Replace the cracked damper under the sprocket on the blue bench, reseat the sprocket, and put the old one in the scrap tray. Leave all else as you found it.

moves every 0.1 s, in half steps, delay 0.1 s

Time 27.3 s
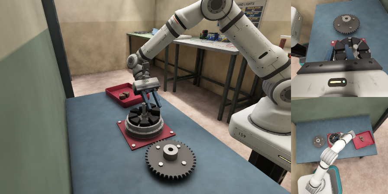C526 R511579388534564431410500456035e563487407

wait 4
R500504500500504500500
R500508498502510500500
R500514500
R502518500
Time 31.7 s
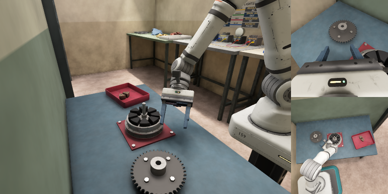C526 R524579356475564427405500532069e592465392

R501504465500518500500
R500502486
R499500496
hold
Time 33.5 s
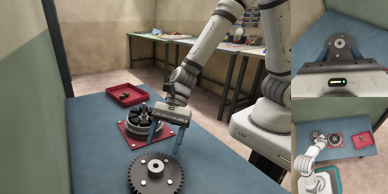C526 R512580333465565432411500546069e587467381

hold
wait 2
R495512491500502500500
R489524479
R486532472500502500500
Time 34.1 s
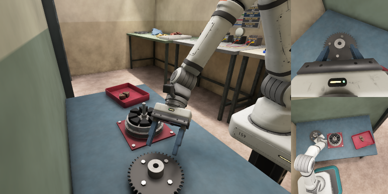C526 R512582332464565432412500547069e586468380

R486530474
R486530476
R487528478500500502462
R489526479
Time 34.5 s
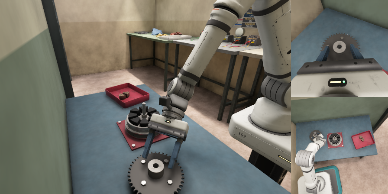C526 R509588326464565433412500547069e580472377

R492520483500500500500
R495512491
hold
hold
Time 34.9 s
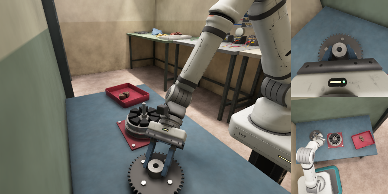C526 R507592323464564433412500547044e576475374

hold
hold
R500472502
R501444504
R496416515498502502500
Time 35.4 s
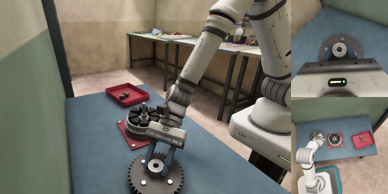C526 R507589323464565433412500547044e579472375

R495408535498506502500
R489416564498510500500
R488428589498514500500
R484440603498518502500
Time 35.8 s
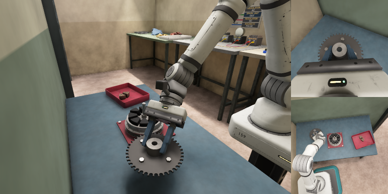C526 R506573333461565435414500552044e592465382

R483442607500520502500
R483444607500520502500
R483444605500520502500
R483444605498518500500
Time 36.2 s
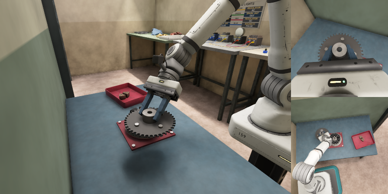C526 R503563352453565440421500561044e599462387

R483444607498518500500
R483452605500518502500
R486466597500518502500
R490502568500512502500
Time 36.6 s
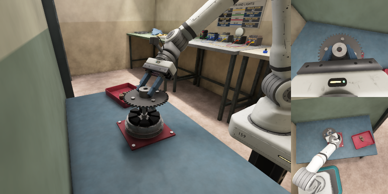C526 R499552377445565447431500572044e606460393

R495538537
R498554512
R501546504
R502524502
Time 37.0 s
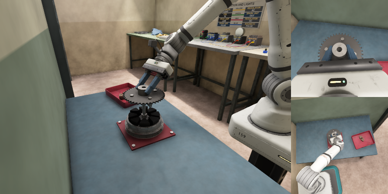C526 R497560384443565449434499575044e599463396

hold
hold
hold
hold
R500504500498500500500
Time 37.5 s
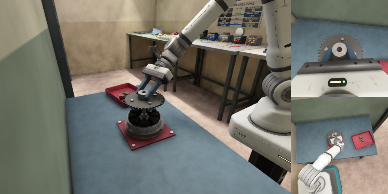C526 R497563384443565450434499575044e598463396

R500514500
R500526500
R502530500
R502534500
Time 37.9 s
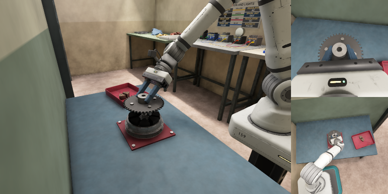C526 R497567384443564449434500575044e596464397

R502536500
R502532500
R504526499500500498500
R502522500502500498500
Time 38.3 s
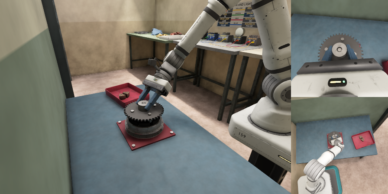C526 R497575384443564449434500575044e590467398

R502524500503500495500
R502526500
R502526500506500497500
R502526498510500503500
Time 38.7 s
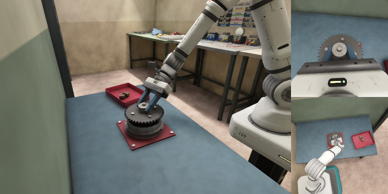C526 R497577384443565450434499575044e588468399

R502526498517500506500
R502524498510500501500
R500522498497500490500
R500520498488500484500
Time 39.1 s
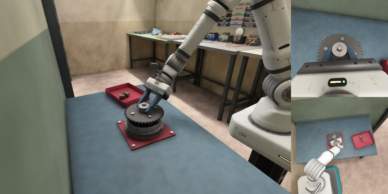C526 R497578384442565451433497575044e588468398

R498520500485500482500
R498518498490502485500
R498518498496502488500
hold
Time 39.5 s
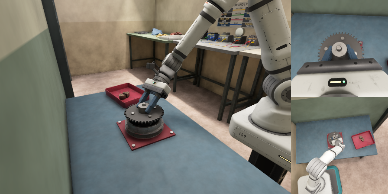C526 R497578384446565447433505575045e586469400

hold
R500512498504500499500
R500506498507500505500
R500502498505500507500
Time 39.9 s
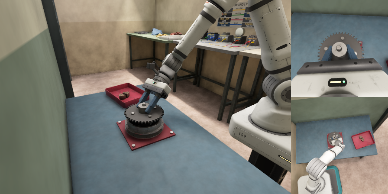C526 R497578384444565449434502575044e587468399

R499504496503500506515
R499502496500500502500
hold
hold
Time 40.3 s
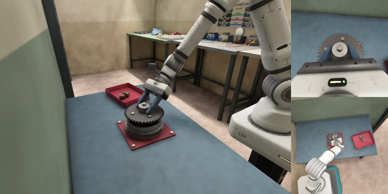C526 R497578383443565449434500575059e587468399

R502498502500500500510
R509480509
R522458515498500500500
R534440525
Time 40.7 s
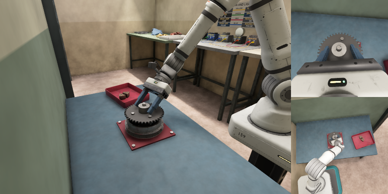C526 R499574385442564449434500575069e591466399

R537440533
R546436542
R555434547
R548446542
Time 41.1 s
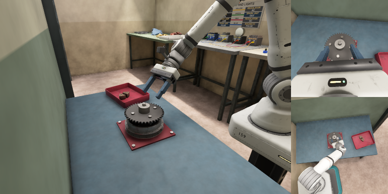C526 R509561394442564449434500575069e606461398

R533464530
R516482514
R505494505
hold
